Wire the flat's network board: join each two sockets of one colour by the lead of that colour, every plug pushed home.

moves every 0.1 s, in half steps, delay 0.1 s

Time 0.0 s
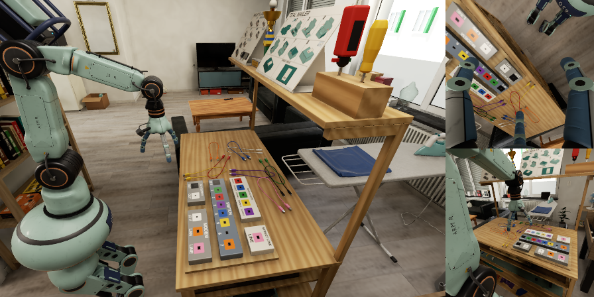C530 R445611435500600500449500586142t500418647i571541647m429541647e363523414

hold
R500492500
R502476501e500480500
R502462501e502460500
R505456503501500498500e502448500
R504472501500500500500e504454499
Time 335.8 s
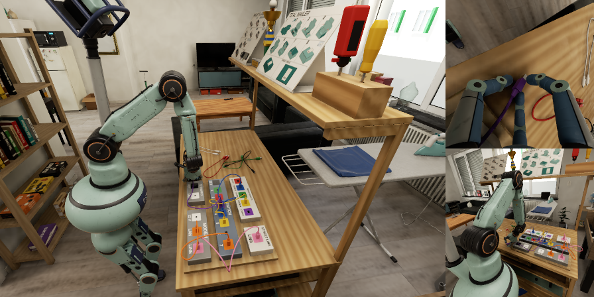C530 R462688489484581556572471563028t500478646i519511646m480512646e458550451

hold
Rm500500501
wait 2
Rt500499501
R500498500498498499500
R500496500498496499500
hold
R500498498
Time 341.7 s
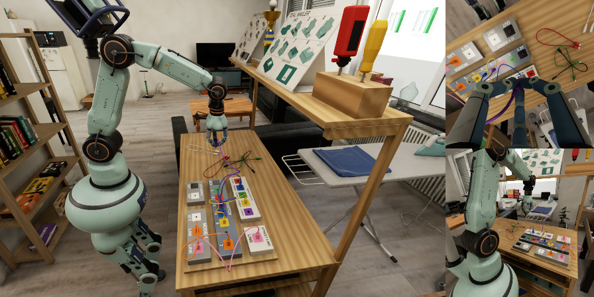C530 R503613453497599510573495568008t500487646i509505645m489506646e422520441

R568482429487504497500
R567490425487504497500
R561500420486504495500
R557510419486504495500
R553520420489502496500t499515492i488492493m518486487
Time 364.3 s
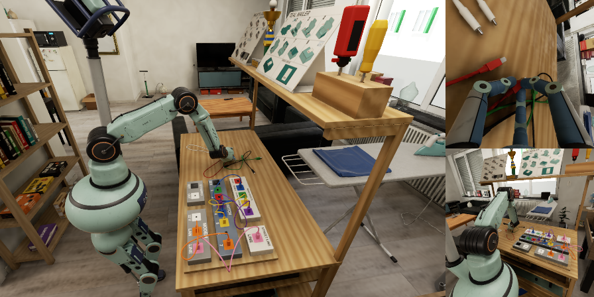C530 R520684541534557575591459490010t500485646i509505644m490508645e462570475

R502496500
hold
hold
hold
R500502500
R500508500
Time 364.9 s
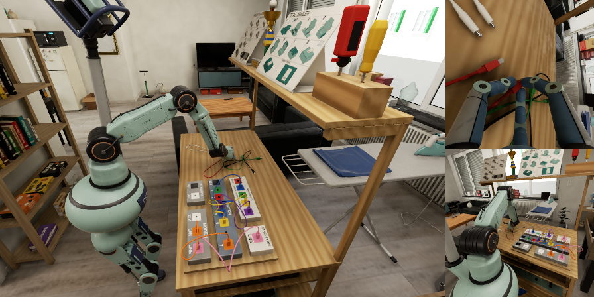C530 R520683541534557575591459490011t500485646i511506645m490508645e462570475

R500510500
R500510500
R500512500
R500512500
R498512500
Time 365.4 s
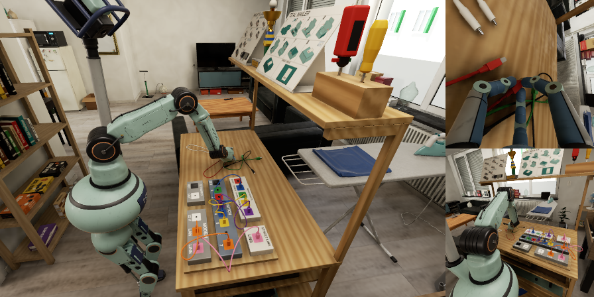C530 R520686541534557575591459490011t500485646i511506645m490508645e463572475

R498510500
R500510500
R500508500
R500508500
R500510500
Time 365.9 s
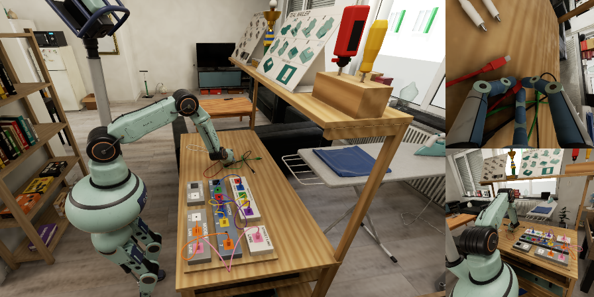C530 R520688541534557575591459490011t500485646i511506645m490508645e464574475

R500508500t500501500
R500500500t500499501i503502501m497499501
Rt500496501i505504501m494500501
Rt500495501i506504501m493501501
Rt500495501m493501501
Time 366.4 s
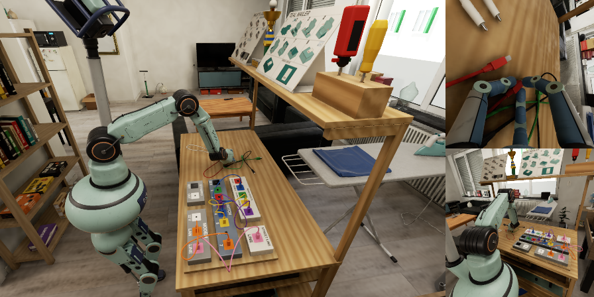C530 R520689541534557575591459490015t500484646i514508646m488509646e464574475

Rt500495501m493501502
Rm493501502
Rt500496501
Rt500496501m493501501
Rt500496502
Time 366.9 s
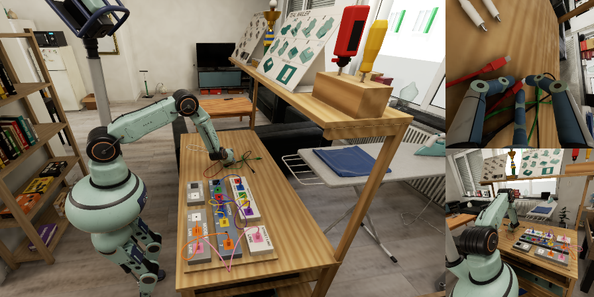C530 R520688541534557575590458490021t500481646i517510646m485510646e464574475

Rt500496502m493501502
Rt500496502m493501502
Rm493501502
hold
R502504500500504502500t500495502m493500502
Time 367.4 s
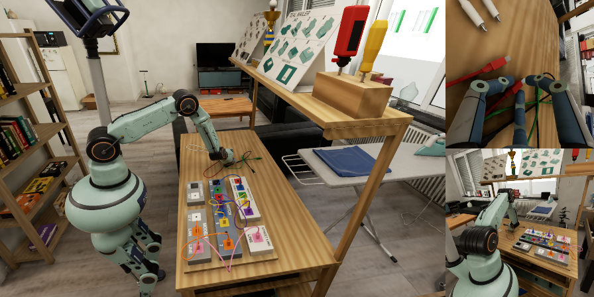C530 R520688541534557575590458490023t500481646i517510646m484510646e464574475

R502502500500510502500
R501504498500516500500
R501504498498520500500
R502506500499518502500
R500510500500510502500t500498500
